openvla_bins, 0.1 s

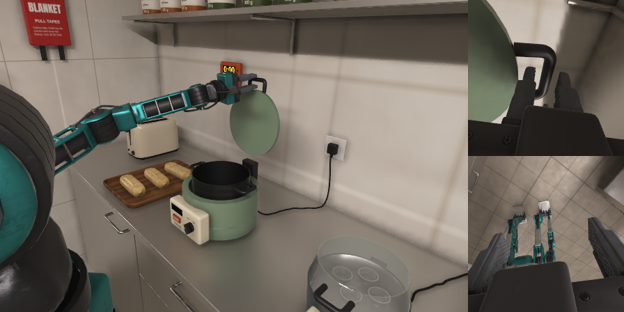R -103 199 180, -2 93 37, -3 37 -93, 94. L 62 -254 1010, 82 -33 46, -10 -88 -47, 26. Camera 628, 2 -93 -37

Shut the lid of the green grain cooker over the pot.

128 128 128 128 128 128 255 134 127 132 128 128 128 70
